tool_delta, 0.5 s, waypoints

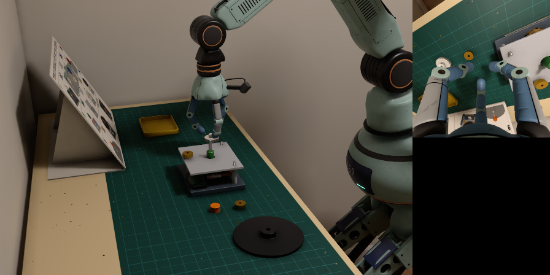R -4 543 1313, 1 100 1, -64 1 -77, 33, tips 0 -25 146, 22 12 146, -22 12 146. Base. Camera 621, -1 40 92, 100 3 0

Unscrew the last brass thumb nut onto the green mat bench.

R510543470500500617499t500500500i500500500m500500500 B500500500
